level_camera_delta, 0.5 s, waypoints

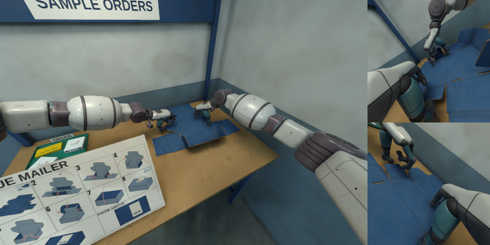R 123 546 680, 0 100 1, -72 -1 70, 64, tips 18 -1 153, 19 111 154, 8 56 79. L -99 541 617, 20 96 20, -69 28 -66, 27, tips 24 -25 132, 25 -91 135, 9 -54 93. Base. Head 3 40. Camera 567, 0 64 77, 100 0 0

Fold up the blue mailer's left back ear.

R499522498500498502485t504505501i502500500m500499505 L509503506501499498482t505492498i499500501m499500500 B500500500
